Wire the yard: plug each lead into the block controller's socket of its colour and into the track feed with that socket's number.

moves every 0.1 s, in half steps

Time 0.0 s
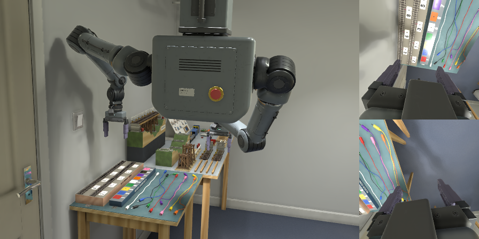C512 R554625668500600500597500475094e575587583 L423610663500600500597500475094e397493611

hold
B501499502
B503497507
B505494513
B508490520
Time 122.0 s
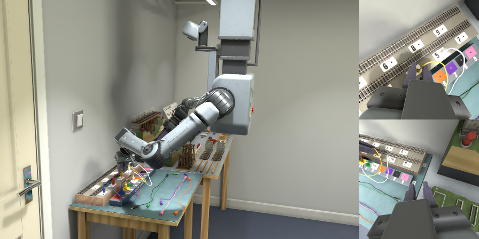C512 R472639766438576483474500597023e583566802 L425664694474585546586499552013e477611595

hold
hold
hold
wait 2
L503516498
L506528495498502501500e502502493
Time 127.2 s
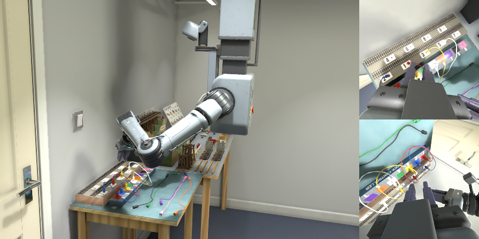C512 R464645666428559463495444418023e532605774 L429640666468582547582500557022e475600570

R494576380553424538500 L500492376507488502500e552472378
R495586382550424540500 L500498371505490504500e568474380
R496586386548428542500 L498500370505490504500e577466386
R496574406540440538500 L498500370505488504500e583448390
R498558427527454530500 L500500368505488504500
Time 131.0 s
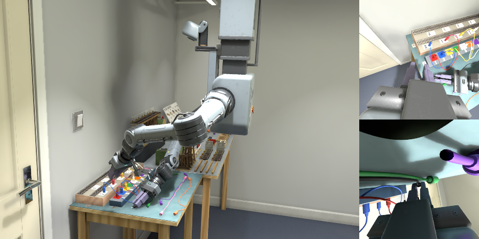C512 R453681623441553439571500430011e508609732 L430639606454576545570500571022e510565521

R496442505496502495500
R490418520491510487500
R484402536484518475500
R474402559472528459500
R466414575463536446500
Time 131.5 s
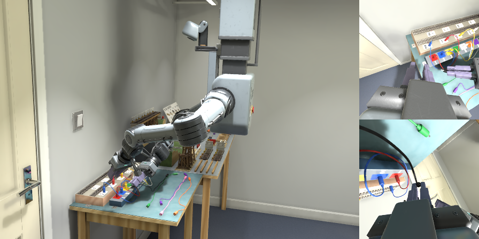C512 R449659630443557440559477422011e507602746 L430639606454576545570500571022e510565521

R462436587461544440500e521486562
R460460591460550435500e521490549
R459482592461552434500
R460498594463554436500
R462502593465556436500
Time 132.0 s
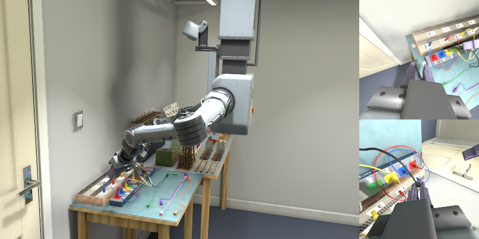C512 R437650658454567442484430431011e513601759 L430639606454576545570500571022e510565521

R462504593468558436500
R459504592469560438500
R459504592473562440500
R460502591475564442500
R460502591476564443500
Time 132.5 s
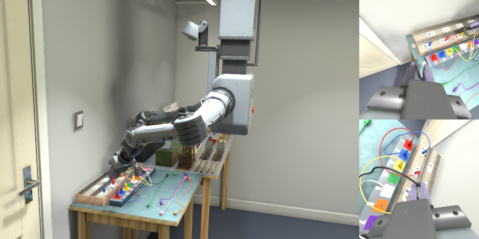C512 R426650684464577447418447480011e513599761 L430639606454576545570500571022e510565521

R462504593477566442500
R460504591481566444500
R461514586485564449500
R465528578487560455500
R477542559491546467500
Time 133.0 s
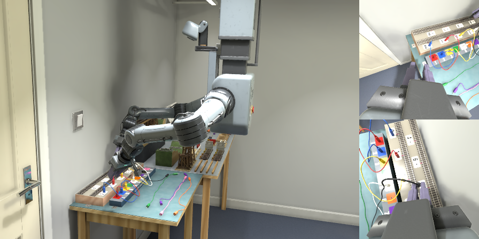C512 R415655707473584453408493539011e506593756 L430639606454576545570500571022e510565521

R484548539495530479500
R491548522497516490500
R496540508500506497500
R498528501
R500516500
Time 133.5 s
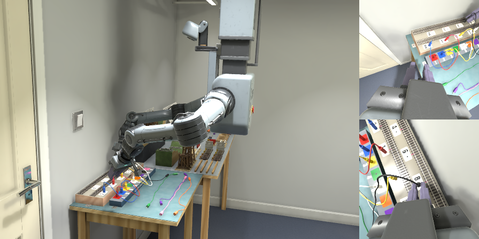C512 R414665710474585454413500549011e503592750 L430639606454576545570500571022e510565521

R500508503500500500500
R500506500
hold
hold
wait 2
R500502500
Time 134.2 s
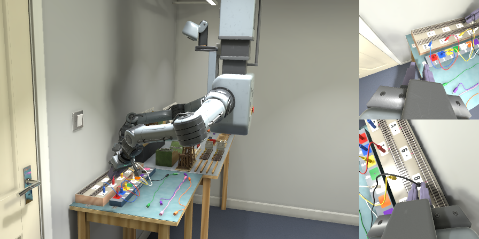C512 R414667711474585454413500549011e503593750 L430639606454576545570500571022e510565521

R500506500
R500508500
R500508500
R500508500
R502508499
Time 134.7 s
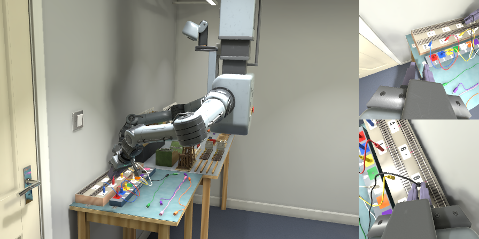C512 R414669711474585454413500549011e503593749 L430639606454576545570500571022e510565521

R503508500
R504510502
hold
R503508500500502497500
hold
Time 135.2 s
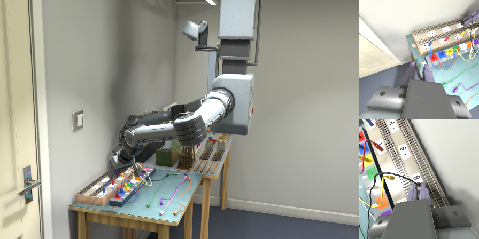C512 R413670711474585454413500550011e503594749 L430639606454576545570500571022e510565521

hold
R507516502503500498500
R510526503
R511532505502500496500
R514536505504500495500
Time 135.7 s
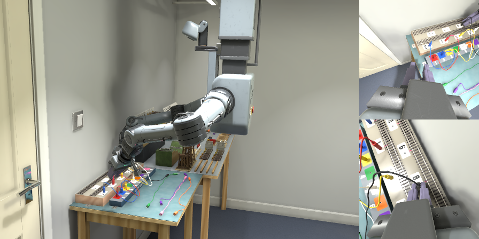C512 R413672711474584453413500549011e503594748 L429639606454576545570500571022e510565521

R515536504
R515534504
R515534504
hold
L504500499
hold
R515528504
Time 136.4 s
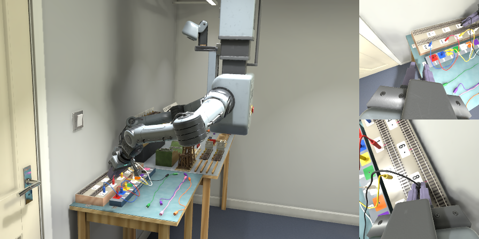C512 R413672711474584453413500549011e503594747 L429639606454576545570500571022e510565521

R510520503
R506512501503500498500
R501504502
R498498501502502499500
R498496501
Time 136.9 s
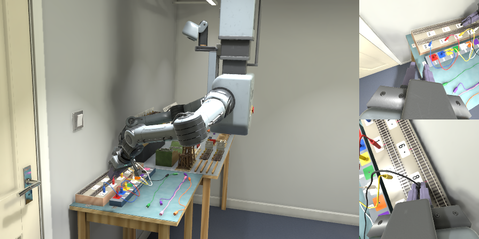C512 R413672711474585454413500549011e502594747 L430639606454576545570500571022e510565520

hold
hold
R498498501498500501512 L501500504498504501500
R498500501 L504500512498510504500
L510500527494524512500
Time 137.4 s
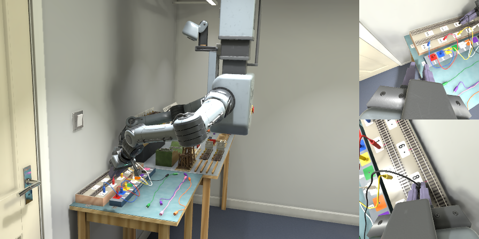C512 R413672711474585454413500549011e502594747 L431639607455576547574503567022e510565521

L520500545487540519500
L529500563481556529500
L535500578480568537500
L540500585479576543500
L538498586480578544500
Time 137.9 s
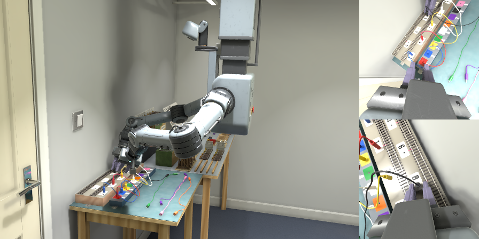C512 R413672711474585454413500549023e502594747 L439639627463572558592539510022e507576524

R502496503 L541500586482576546500
R506486508 L540498588483576547500
R510466517 L541498586486576548500
R515446527 L541498586490574550500
R518424531 L541498586491574552500
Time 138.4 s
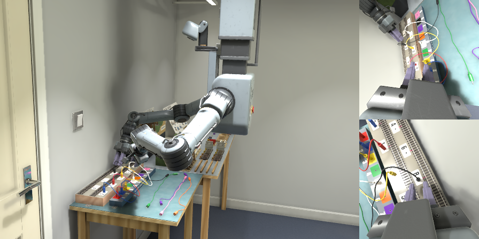C512 R416663715474585454413500550023e505594754 L450638651477567570548570448022e499590534

R522412533500502500500 L541500586492574553500
R530410537498508501500e539488566 L538498586495572554500
R545420544498516501500e555490579 L540498585499572553500
R564436557496526501500e583494593 L543500585502572553500
R581454567494532502500e609496598 L543500585503570555500
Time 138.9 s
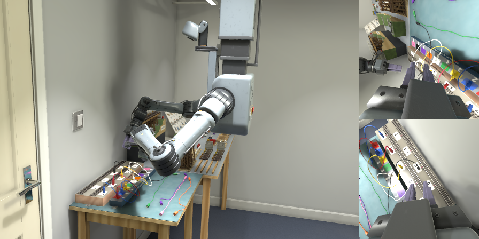C512 R428641728465583458422500563023e519591774 L461638676496562578468573440022e489601549

R593476576494536505500e629502591 L543506585506570555500
R598490579494540505500 L543518582509568556500
R599496581494540505500e645500559 L543538582513568555500
R598498582495540506500 L543556582516568555500
R595500582496540508500 L542572584519566556500
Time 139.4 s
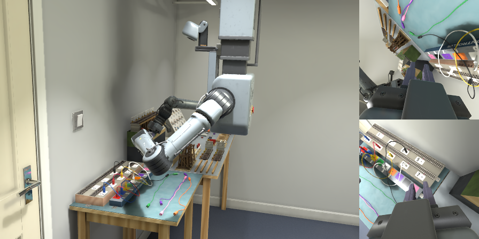C512 R455639751447579471452500588023e558589795 L473648699516557580410542489022e481608569

R591500580498538507500 L542584581520564555500
R577498568496530505500 L537582574521558549500
R557498550498522504500 L531572562521550542500
R534500530500514503500 L522556543515536531500
R517500513 L512540526510522520500
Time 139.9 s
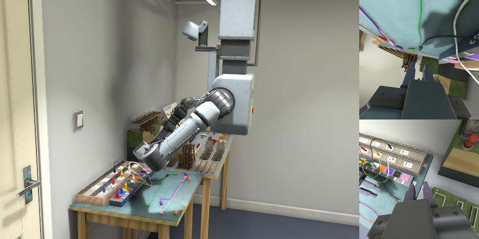C512 R471639766438577483473500596023e583570801 L481667716532553579407503536022e478612590

R505500504498502501500 L505528511505512511500
L502518503
L500510500
L500506500
hold
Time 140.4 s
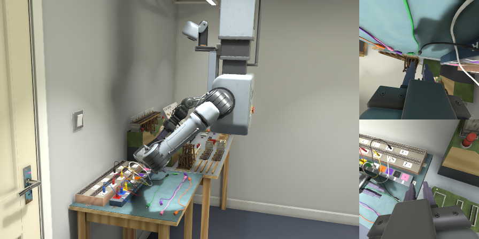C512 R471639766438576482473500596023e584568802 L482671717533553578408500539022e479613593

hold
hold
L501500504
L504502512
L513508528
L518516541
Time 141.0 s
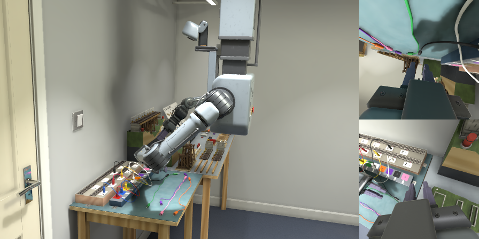C512 R471639766438576482473500596023e584568802 L483672720533553578408500539022e479614596

L523526548
L522536546
L515536534
L507530517
L501520504498498501500
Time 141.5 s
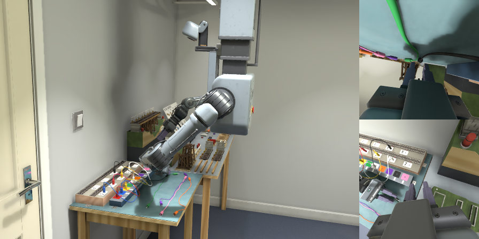C512 R471639766438576482473500596023e584568802 L487680731533553578408500539022e482616608

L500512500
hold
hold
L500498500500500500478
hold
hold
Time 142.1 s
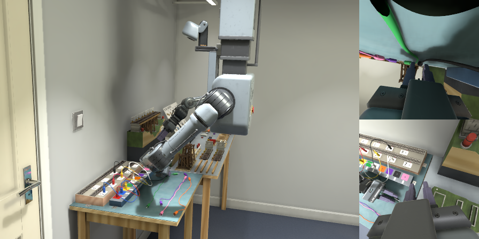C512 R471639766438576482473500596023e584568802 L487682731532553578408500538022e483617608

hold
hold
hold
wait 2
L500498500
L500492500
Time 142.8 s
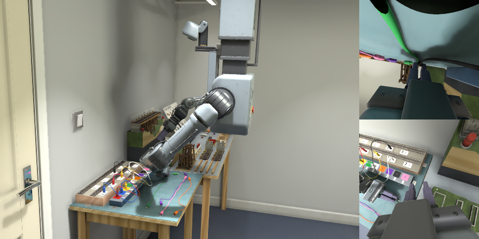C512 R471639766438576482473500596023e584568802 L487681731532553578408500538011e483617608

L500476500499500498500
L497458500
L494442495494496492500
L490430490490490483500
L484424485483484473500
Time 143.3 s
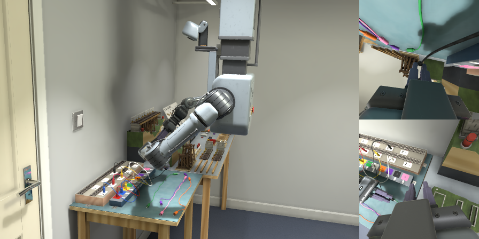C512 R471639766438576482473500596023e584568802 L486669729533554577407508535011e479614604

L480426480477478465500
L478438477472472459500
L474452475469470458500
L474470475469470458500
L474486475466468458500
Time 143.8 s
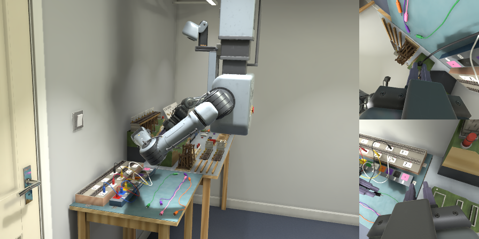C512 R471639766438576482473500596023e584568802 L480653723535561571412548503011e475609602

L474498475466464458500
L473500477469462461500
L475502479469460461500
L474504482467454462500
L475502489467446462500
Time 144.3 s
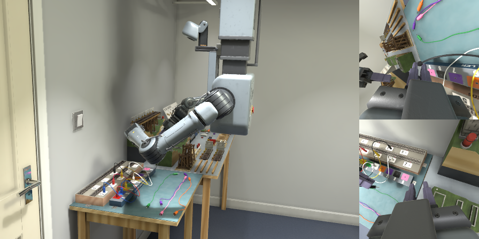C512 R471639766438576482473500596023e584568802 L472653716534568565444571456010e474608602

L475502493470440463500
L476502498472436461500
L476502501474430462500
L476502505477424462500e524524505
L476502508479418461500e525526511
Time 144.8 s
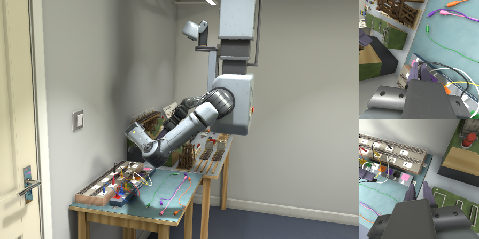C512 R471639766438576482473500596023e584568802 L465654716519574565512564424010e478612603

L478502514480412460500e526526515
L476502518485408459500e528526521
L479502518489406458500
L479502518492402459500
L479502518494402462500
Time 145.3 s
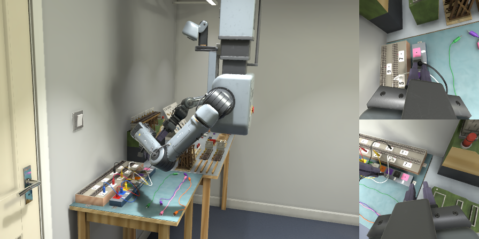C512 R471639766438576482473500596023e584568802 L459654720494580560587534464010e486619610

L479508515497402462500
L481518514501406464500
L482530513504416468500
L487540509505436476500
L492546506504456485500
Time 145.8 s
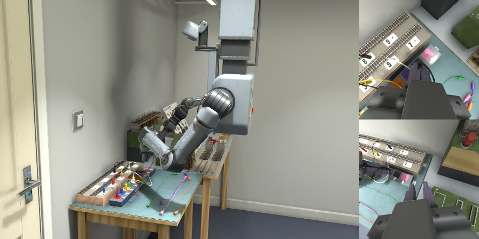C512 R471639766438576482473500596023e584568802 L454661724475584548591503541010e497625618

L496544501502476493500
L498534501
L498524501500500500500
L500516500
L500508500
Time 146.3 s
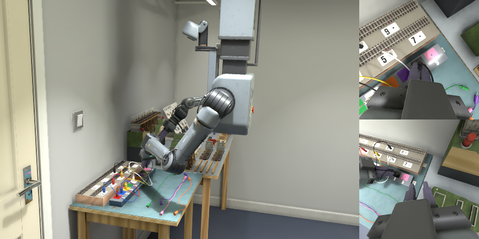C512 R471639766438576482473500596023e584568802 L453669724473585546586500551010e497626617

L500506500
hold
hold
L500500500
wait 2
L502504499
L502508499500498500500
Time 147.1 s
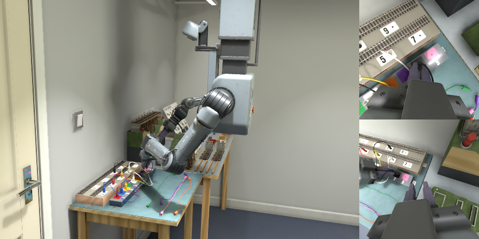C512 R471639766438576482473500596023e584568802 L454670724473585546586500551010e497626617

L500508500
L500506500
L500506500
L500508500
L500510500
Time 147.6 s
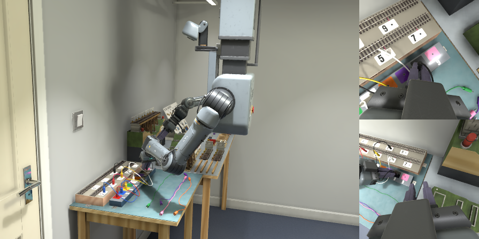C512 R471639766438576482473500596023e584568802 L454672724473585546586500551011e497626616

L500510497
L502508496
hold
hold
L502516496496500498500
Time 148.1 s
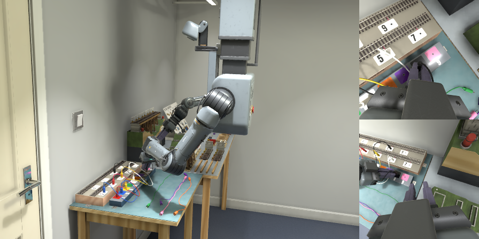C512 R471639766438576482473500596023e584568802 L454673724472584546586500551010e497626615

L502526493
L503528490494500499500
L505534489
L506534488493500498500
L505532486
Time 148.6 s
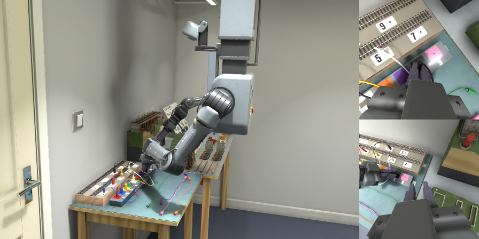C512 R471639766438576482473500596023e584568802 L454675724472584547586500551011e497626615

L505532486492500496500
hold
hold
L504520492493500498500
L504512495496500498500
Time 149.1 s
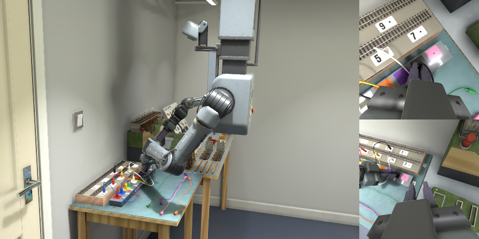C512 R471639766438576482473500596023e584568802 L454676724472584547586500551010e497626615

L500504497
L500498500498498497500
L500498500499498498500
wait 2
L500500500500500500512
hold
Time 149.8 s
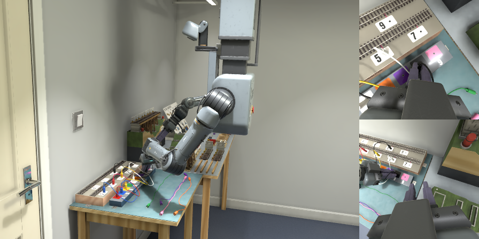C512 R471639766438576482473500596023e584568802 L454676724473585546586500551010e497626616

L500502500
hold
hold
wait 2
L500498500
R499500496503496500500 L502494496
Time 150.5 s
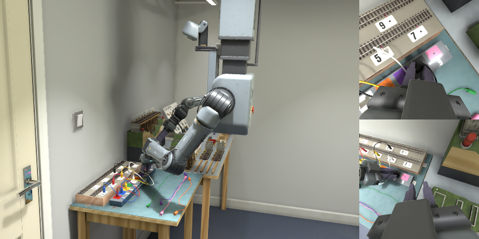C512 R471639766438576482473500596023e584568802 L454675724473585546586500551022e497626616

R499500488506490501500 L504486492
R499500471512476506500 L510466483
R499500451521460512500 L514444475
R497502428531444515500 L517422470e523516498
R493500413537432520500 L514406465503498500500
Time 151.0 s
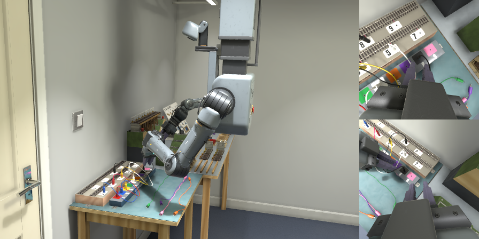C512 R471639753438575475441478578023e582573801 L457661718472584546586500551022e501629614

R494498408538426524500 L501400454505488504500
R499500404540424528500 L489406441509478506500
R498498402540422530500 L473424416513466511500
R495498402538424532500 L463444393516458515500
R494500410533432531500 L464466390515458517500
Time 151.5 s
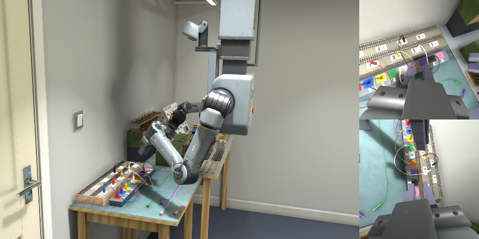C512 R470638726443570457420440509023e573586798 L452640696451575545568500573022e510634606

R496500421529438529500 L467482398513462515500e436464329
R498500422528438531500 L467492395512468513500e431436325
R498498412530434537500 L467498380509472513500e441414332
R497498405531430542500 L462498371505478511500e467410348
R499498404532428544500 L463500368505486506500e506422366
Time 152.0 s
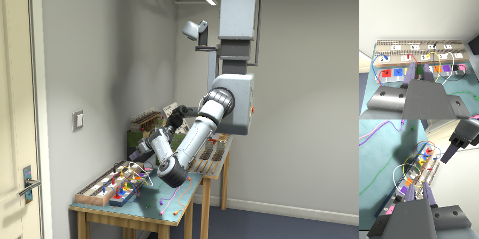C512 R470638702451565442459424449023e562596792 L443638664432565535546500589022e497617561

R497500405530428545500 L465500372502492503500e532432382
R497500405527430547500 L466500373500498500500e538426393
R499504404524430549500 L468500375498508497500e530402396
R499514404521430552500 L469502374494518492500e525378402
R499532404519432553500 L472504377491524487500e523366416
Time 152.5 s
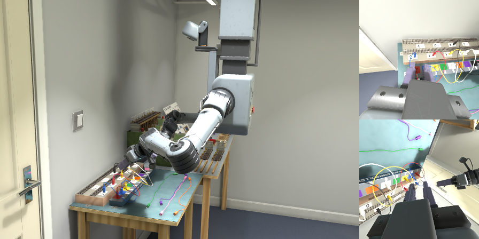C512 R469640675465560428537439430023e546605782 L435638629437568538552500585022e505592531

R500554406519432556500 L475504382489530485500
R500572406516432555500 L479504394489530485500
R500584408513434558500 L484502417492524489500
R500584413510438557500 L488500447495516494500
R502578422507446550500 L495502474496508495500
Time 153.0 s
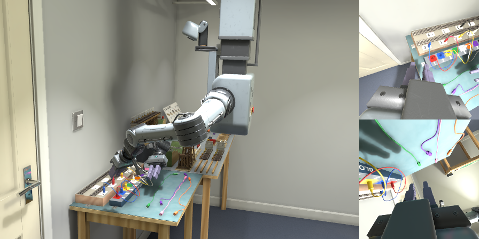C512 R470661650482555418593482468023e532614765 L430639606453576545569500572022e510565521

R501564440505456541500 L499502488499504498500
R500548463503472528500
R500534480501484514500
R500522493
R500514500
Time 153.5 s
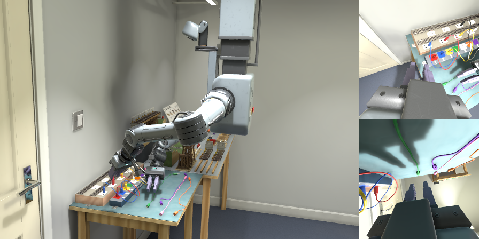C512 R470672642489553416599499486023e526616755 L430639606454576545570500571022e510564520

R500510500
R500504500
R500500500501500502500
hold
hold
hold
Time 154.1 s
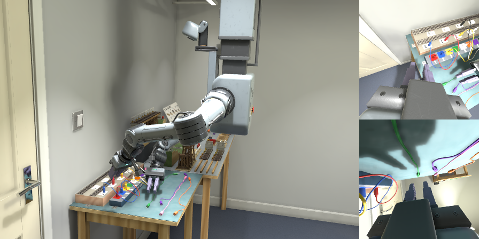C512 R470673642488554416599500486023e526616755 L430639606454576545570500571022e510564520

R499500496
R498502487500502500500
R495508469499506498500
R492516452497510500500 L500500500
R491526444498510501500
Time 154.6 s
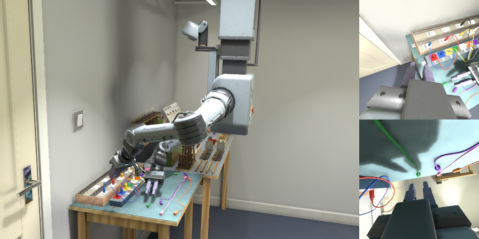C512 R469675634484553416598500481023e525619750 L430639606454576545570500571022e510564520

R491532447500510500500
R492532466500508500500
R497530482
R498520494
R499508498
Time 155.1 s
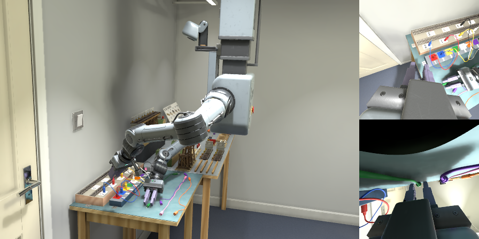C512 R467682627481552417597500477023e525622741 L430639606454576545570500571022e510564520

R500504500
hold
hold
R501502502500500500478
hold
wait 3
